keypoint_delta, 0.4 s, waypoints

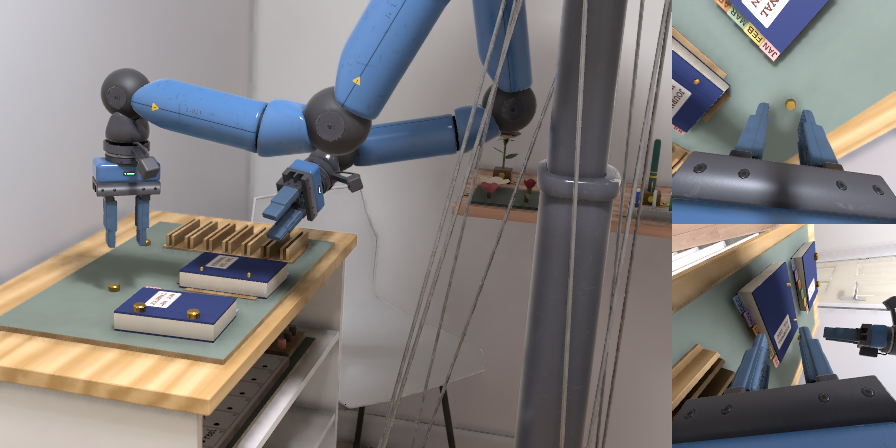R -84 461 1607, -47 43 -77, -15 -90 -42, 36. L -305 449 1454, -2 100 2, -93 -2 -37, 36. Base. Camera 1412, 1 27 96, 100 -4 0

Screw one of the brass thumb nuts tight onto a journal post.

R426462512532548541530567513 L475504515509500484498499505 B500500500
